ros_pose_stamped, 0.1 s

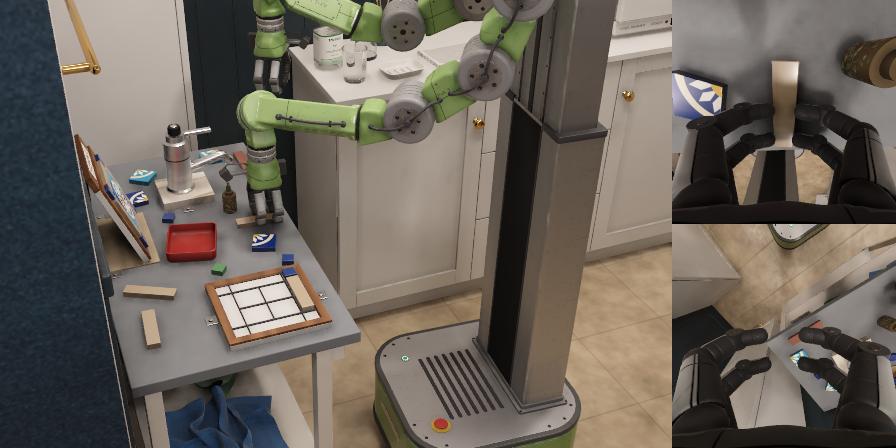R 421 -323 175, 0 0 -100, 47 88 0, 30, tips 18 -23 130, 18 23 131, -18 23 131, -18 -23 131. L 510 -44 8, 0 0 -100, 1 -100 0, 18, tips 18 17 131, 18 -17 131, -18 -17 131, -18 17 131. Base. Camera 812 1578 1049, -23 -81 -54, -96 28 -1
right_pose: {position: {x: 0.4212, y: -0.3227, z: 0.1746}, orientation: {x: -0.240, y: -0.971, z: 0.001, w: 0.001}}
right_gripper: {position: 0.0296}
right_thumb: {thumb_x: 0.0184, thumb_y: -0.0231, thumb_z: 0.1305}
right_index: {index_x: 0.0184, index_y: 0.0225, index_z: 0.1306}
right_middle: {middle_x: -0.0184, middle_y: 0.0225, middle_z: 0.1306}
right_ring: {ring_x: -0.0184, ring_y: -0.0225, ring_z: 0.1306}
left_pose: {position: {x: 0.5097, y: -0.0435, z: 0.0081}, orientation: {x: -1.000, y: -0.003, z: 0.001, w: 0.002}}
left_gripper: {position: 0.0182}
left_thumb: {thumb_x: 0.0184, thumb_y: 0.0172, thumb_z: 0.1309}
left_index: {index_x: 0.0184, index_y: -0.0170, index_z: 0.1313}
left_middle: {middle_x: -0.0184, middle_y: -0.0169, middle_z: 0.1312}
left_ring: {ring_x: -0.0184, ring_y: 0.0171, ring_z: 0.1311}
base: {forward: 0.0000, left: 0.0000, turn_left: 0.000}

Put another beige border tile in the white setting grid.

right_pose: {position: {x: 0.4213, y: -0.3227, z: 0.1745}, orientation: {x: -0.240, y: -0.971, z: 0.001, w: 0.001}}
right_gripper: {position: 0.0295}
right_thumb: {thumb_x: 0.0184, thumb_y: -0.0229, thumb_z: 0.1304}
right_index: {index_x: 0.0184, index_y: 0.0233, index_z: 0.1305}
right_middle: {middle_x: -0.0184, middle_y: 0.0233, middle_z: 0.1305}
right_ring: {ring_x: -0.0184, ring_y: -0.0233, ring_z: 0.1305}
left_pose: {position: {x: 0.5096, y: -0.0438, z: 0.0072}, orientation: {x: -1.000, y: -0.003, z: 0.002, w: 0.002}}
left_gripper: {position: 0.0033}
left_thumb: {thumb_x: 0.0184, thumb_y: 0.0162, thumb_z: 0.1289}
left_index: {index_x: 0.0184, index_y: -0.0115, index_z: 0.1277}
left_middle: {middle_x: -0.0184, middle_y: -0.0102, middle_z: 0.1269}
left_ring: {ring_x: -0.0184, ring_y: 0.0103, ring_z: 0.1269}
